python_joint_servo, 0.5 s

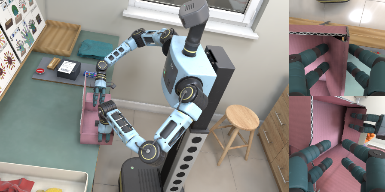R joints 40 57 -71 97 126 -42 -93, 425 -95 891, 6 86 -51, -9 52 85, 17, tips 18 -17 131, 19 16 131, -19 16 131, -19 -16 131. L joints 39 36 -64 107 53 -87 -32, 397 103 848, 0 -10 -99, 4 99 -10, 28, tips 19 23 130, 19 -21 130, -19 -21 130, -19 23 130. Torso joints 759. Base. Camera 505 1050 1960, -21 -74 -64, -98 12 18
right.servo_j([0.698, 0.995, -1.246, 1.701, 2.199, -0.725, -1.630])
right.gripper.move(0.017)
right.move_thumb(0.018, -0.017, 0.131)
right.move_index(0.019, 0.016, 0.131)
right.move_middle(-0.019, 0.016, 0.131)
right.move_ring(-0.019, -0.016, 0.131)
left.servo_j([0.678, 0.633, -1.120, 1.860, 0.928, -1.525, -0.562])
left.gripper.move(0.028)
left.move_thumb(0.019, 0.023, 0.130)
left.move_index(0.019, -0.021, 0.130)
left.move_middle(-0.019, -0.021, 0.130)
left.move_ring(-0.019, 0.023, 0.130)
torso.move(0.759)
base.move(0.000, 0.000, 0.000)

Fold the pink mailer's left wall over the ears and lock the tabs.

right.servo_j([0.676, 0.970, -1.235, 1.653, 2.237, -0.749, -1.670])
right.move_thumb(0.018, -0.018, 0.132)
right.move_middle(-0.019, 0.016, 0.132)
right.move_ring(-0.019, -0.042, 0.133)
left.servo_j([0.640, 0.648, -1.119, 1.824, 0.930, -1.445, -0.604])
left.gripper.move(0.005)
left.move_thumb(0.019, 0.016, 0.129)
left.move_index(0.019, -0.013, 0.128)
left.move_middle(-0.019, -0.013, 0.128)
left.move_ring(-0.019, 0.011, 0.128)
torso.move(0.758)
